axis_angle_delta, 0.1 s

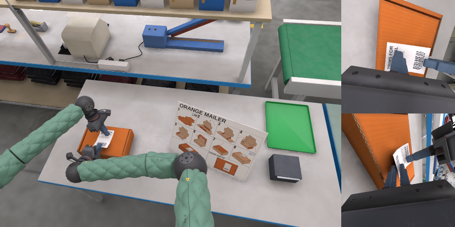R 785 203 100, 80 -13 -58, 57 -9 81, 10. L 867 182 90, -26 -26 -93, -95 23 21, 0. Base. Camera 343 -227 1125, 53 6 -85, 1 -100 -6

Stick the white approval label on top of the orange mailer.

right position: -0.3 0.1 0.1; rotation: 0.49 0.87 0.07 0.6; gripper: 2.0
left position: 0.1 0.0 -0.3; rotation: -0.06 -1.00 0.01 0.5
base: 0.0 0.0 0.0
